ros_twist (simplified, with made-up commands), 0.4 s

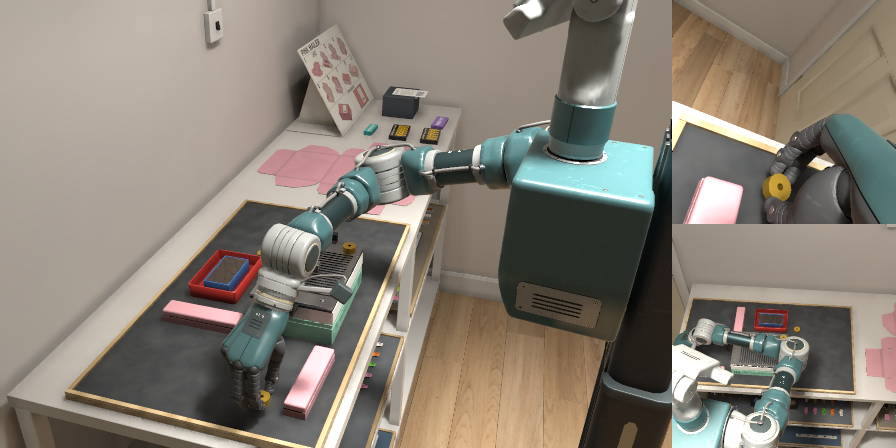R 412 224 48, 0 -1 -100, 13 99 -1, 18, tips 15 31 124, 24 63 125, 6 64 125, -10 42 56, -22 42 51. Base. Camera 20 855 743, 35 -81 -48, -91 -41 2

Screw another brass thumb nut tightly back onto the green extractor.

twist: {linear: {x: 0.018, y: -0.037, z: 0.032}, angular: {x: 0.01, y: 0.00, z: 0.32}}
gripper: {position: 0.003}
thumb: {thumb_x: 0.000, thumb_y: 0.000, thumb_z: 0.000}
index: {index_x: 0.000, index_y: 0.000, index_z: 0.000}
middle: {middle_x: 0.000, middle_y: 0.000, middle_z: 0.000}
ring: {ring_x: 0.000, ring_y: 0.000, ring_z: 0.000}
little: {little_x: 0.000, little_y: 0.000, little_z: 0.000}
cmd_vel: {linear: {x: 0.000, y: 0.000}, angular: {z: 0.000}}
